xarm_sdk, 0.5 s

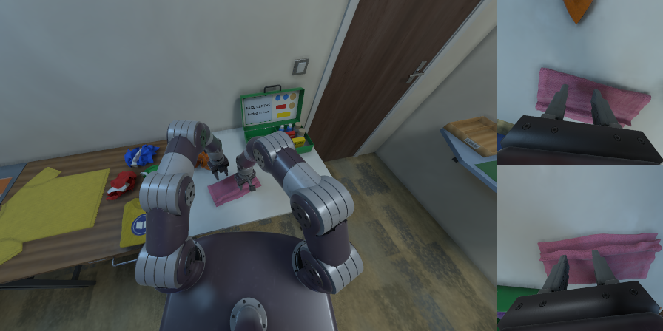R 439 22 69, 6 3 -100, -55 84 0, 44. L 498 148 70, -6 -4 -100, 55 -83 0, 44. Base. Head 0 54. Camera 16 1 837, 58 0 -81, 0 -100 0
right.set_servo_cartesian([439.3, 21.7, 69.0, -179.8, 3.7, -146.7])
right.set_gripper_position(402)
left.set_servo_cartesian([497.6, 148.5, 69.6, -179.8, 4.0, 33.4])
left.set_gripper_position(401)
base.move(0.0, 0.0, 0.0)
head.move(0.0, 54.4)

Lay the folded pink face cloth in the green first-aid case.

right.set_servo_cartesian([427.0, 59.5, 36.9, -179.9, 6.1, -151.2])
left.set_servo_cartesian([510.0, 110.5, 37.8, -180.3, 6.1, 28.6])
base.move(0.1, 0.0, 0.0)
